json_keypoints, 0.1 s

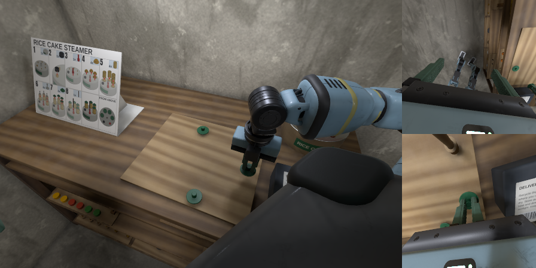R 354 -351 78, 0 0 -100, -86 -51 0, 13. L 376 163 291, 0 0 -100, 28 -96 0, 110. Base. Head -36 45. Camera 170 -48 536, 57 -42 -71, -59 -81 0
{"right": {"points": [353.7, -350.4, 197.9, 367.9, -342.4, 77.9, 339.9, -359.2, 77.9]}, "left": {"points": [376.5, 163.3, 410.9, 394.3, 100.6, 290.9, 358.2, 225.5, 290.8]}, "base": [0.0, 0.0, 0.000], "head": [-0.630, 0.786]}

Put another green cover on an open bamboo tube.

{"right": {"points": [350.0, -372.5, 241.9, 362.4, -365.3, 121.9, 338.0, -380.4, 121.9]}, "left": {"points": [376.4, 163.3, 410.9, 394.2, 100.6, 290.9, 358.1, 225.5, 290.8]}, "head": [-0.629, 0.786]}
